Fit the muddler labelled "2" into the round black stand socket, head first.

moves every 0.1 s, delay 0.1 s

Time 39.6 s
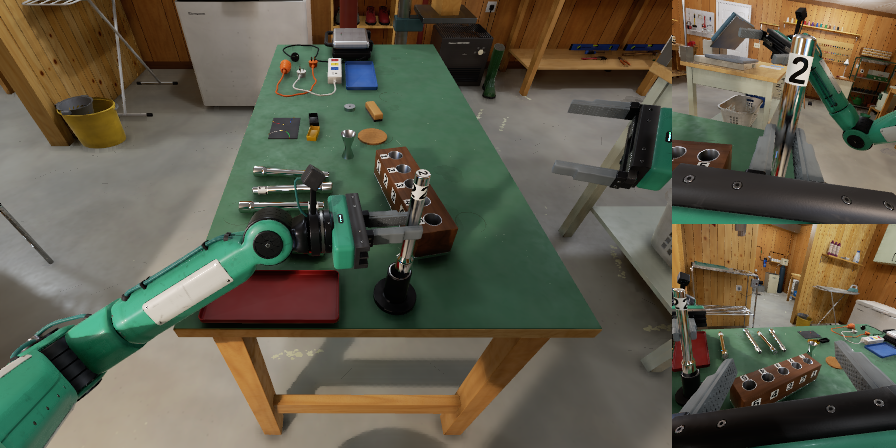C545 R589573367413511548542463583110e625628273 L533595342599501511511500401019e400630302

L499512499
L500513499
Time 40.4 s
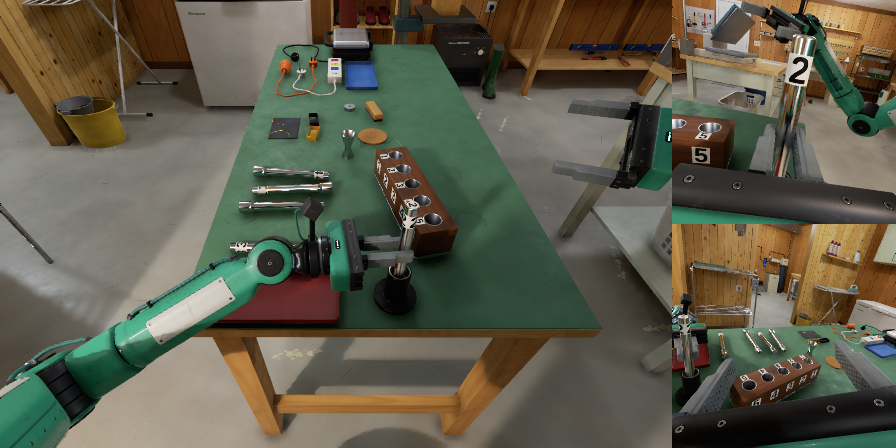C545 R589573367413511548542463583110e625628273 L532610343599501511511500401019e400636294

L499510499
L499508499
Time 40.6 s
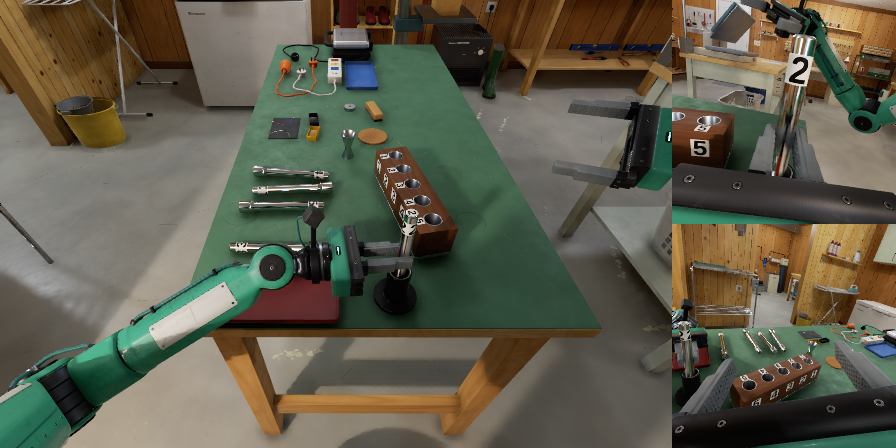C545 R589573367413511548542463583110e625628273 L532613342599500511511500401019e401637292

hold
hold
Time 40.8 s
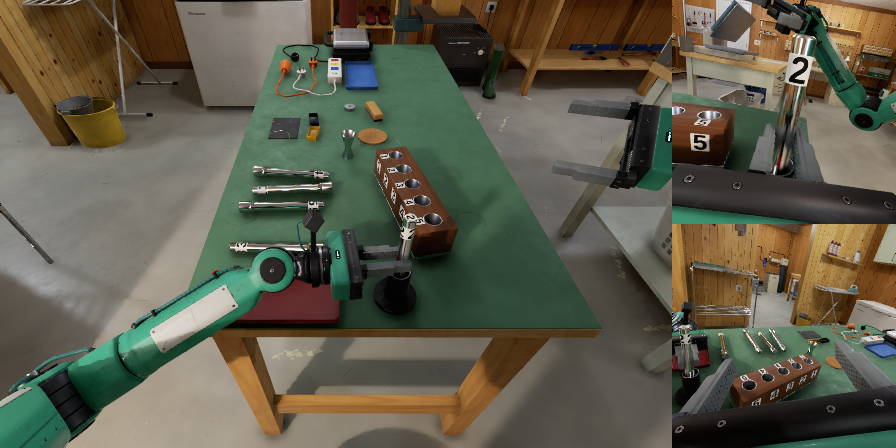C545 R589573367413511548542463583110e625628273 L532615342599500511511500401019e401638291

hold
L500502499500500500540
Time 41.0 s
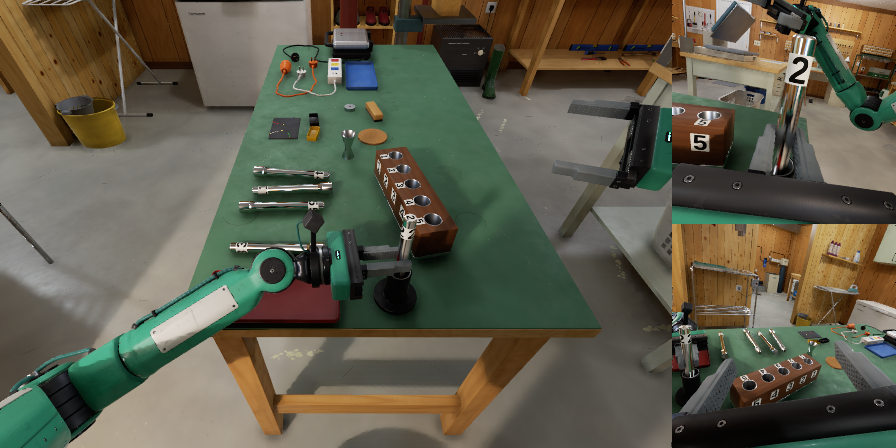C545 R589573367413511548542463583110e625628273 L532615343599500511511500401019e401638291

L500502499500500500540
L500500499500500500540
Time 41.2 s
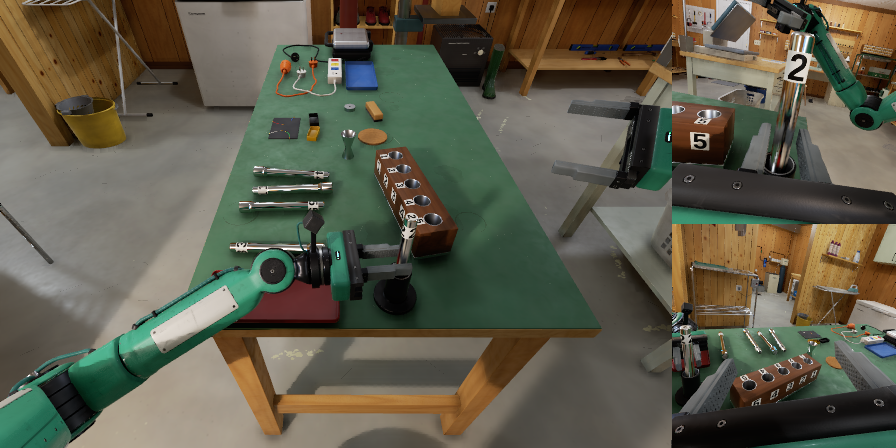C545 R589573367413511548542463583110e625628273 L532616342599500511511500401040e401638291

L499498499500500500540
L499498499500500500540
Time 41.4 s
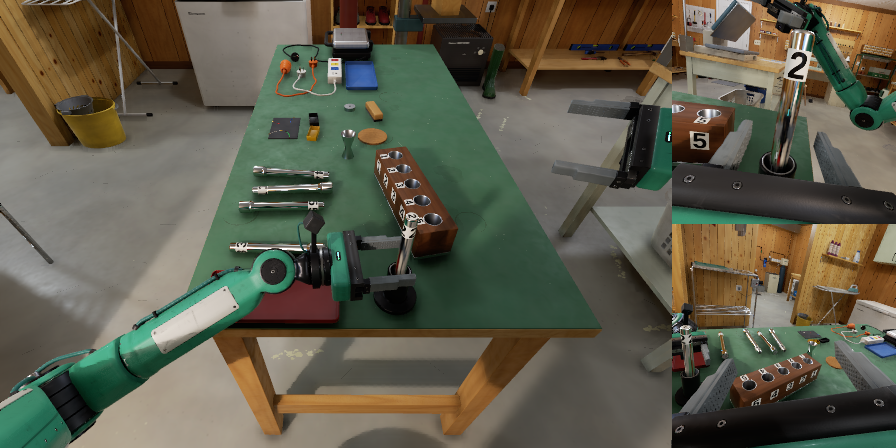C545 R589573367413511548542463583110e625628273 L532616342599501511511500401080e401639291

hold
hold
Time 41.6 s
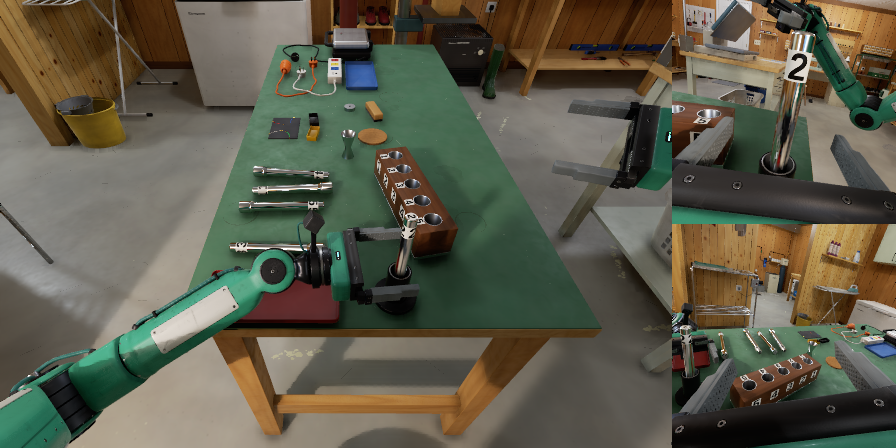C545 R589573367413511548542463583110e625628273 L532615342599501511511500401110e401638291

hold
L498499500
L490495502
L481490504
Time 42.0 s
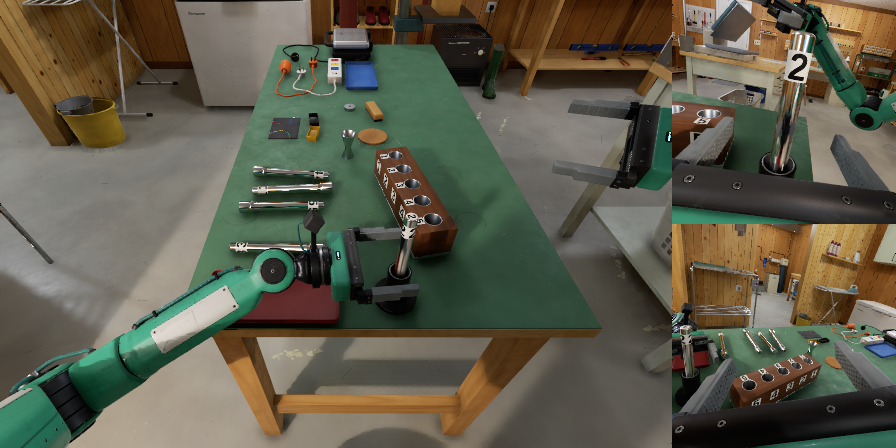C545 R589573367413511548542463583110e625628273 L532615343599501511511500401110e401638291

L471485506
L465482508
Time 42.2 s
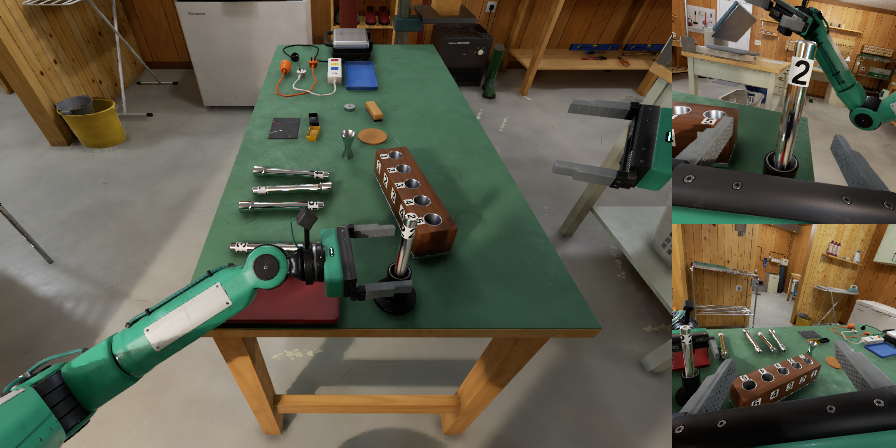C545 R589573367413511548542463583110e625628273 L528614344599501511511500401110e398637291

L463481510
L465481509
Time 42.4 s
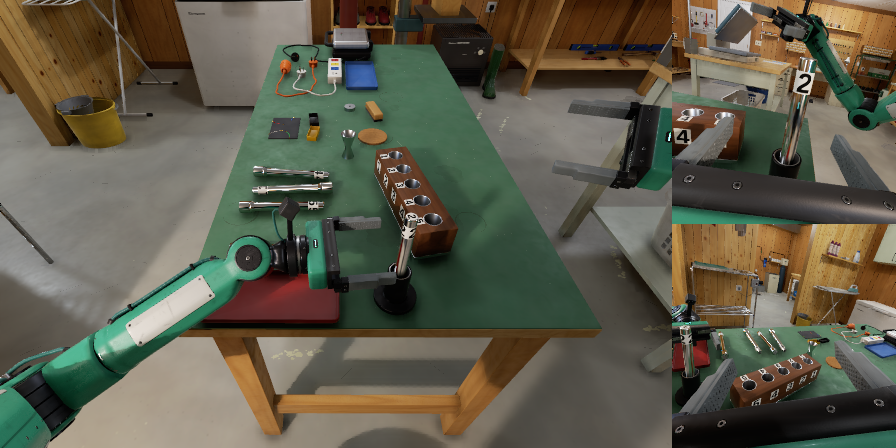C545 R589573367413511548542463583110e625628273 L521610345599501511511500401110e393635290

L471484508
L478488505
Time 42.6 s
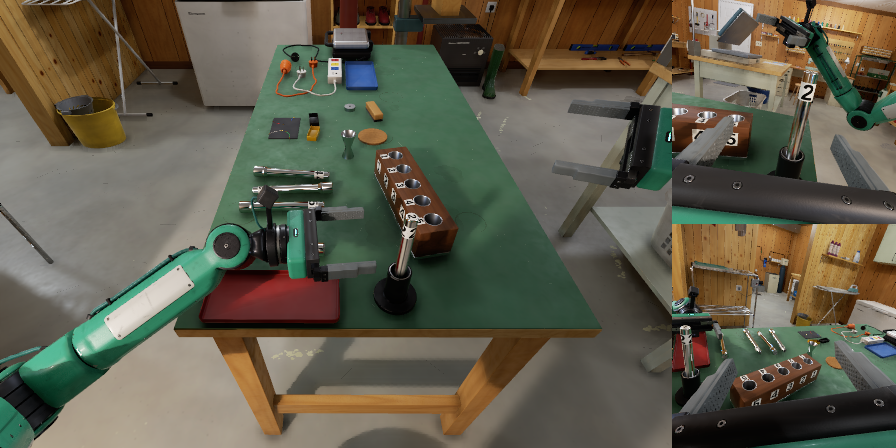C545 R589573367413511548542463583110e625628273 L514606347599501511511500401110e389632288

L488493502
hold
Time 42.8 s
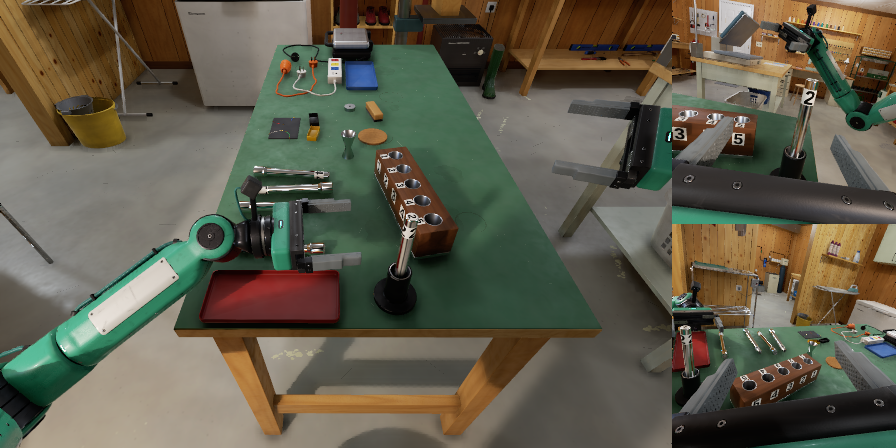C545 R589573367413511548542463583110e625628273 L509603349599501511511500401110e386631288

hold
hold
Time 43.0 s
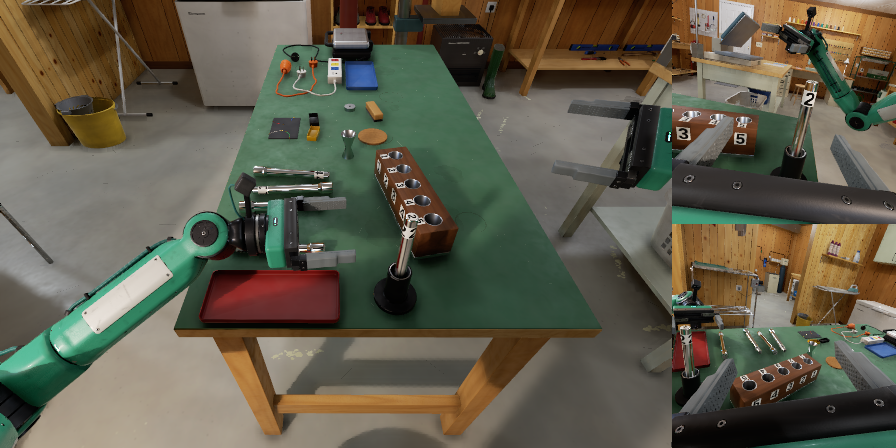C545 R589573367413511548542463583110e625628273 L508603349599501511511500401110e385630287

hold
hold
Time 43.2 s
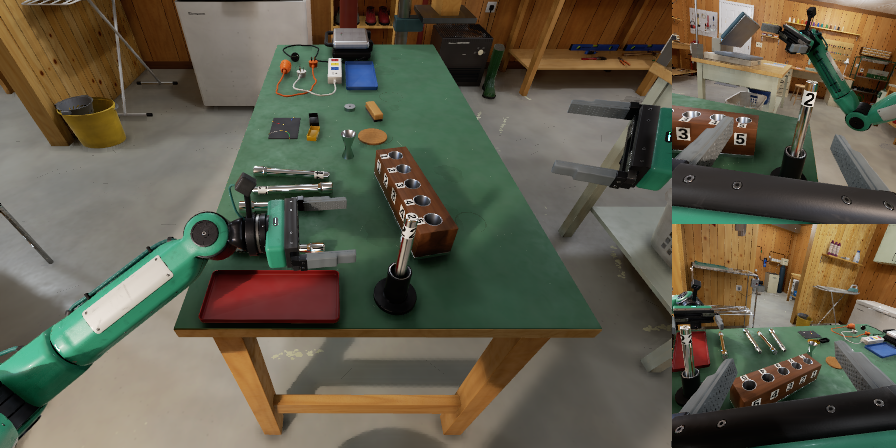C545 R589573367413511548542463583110e625628273 L508603349599500511511500401110e385630287

hold
hold
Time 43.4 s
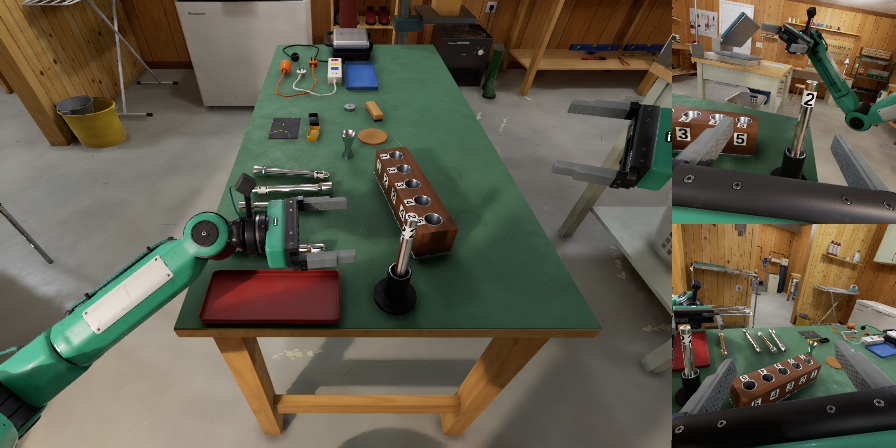C545 R589573367413511548542463583110e625628273 L508603349599500511511500401110e385630287

hold
hold
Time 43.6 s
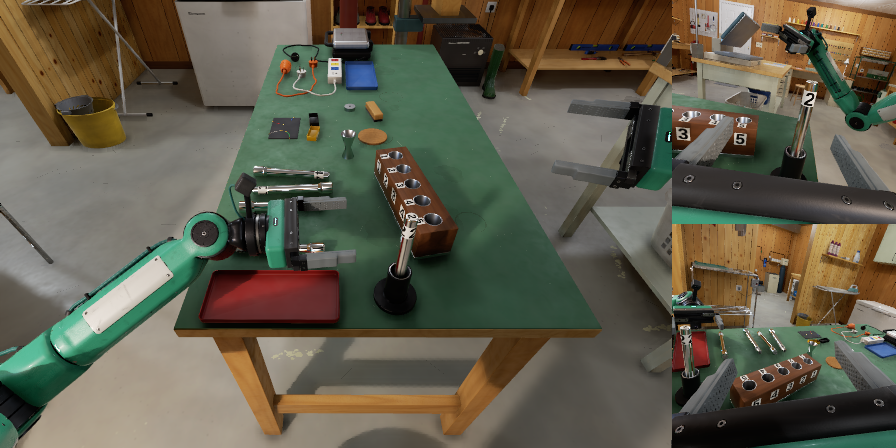C545 R589573367413511548542463583110e625628273 L508603349599500511511500401110e385630287

done
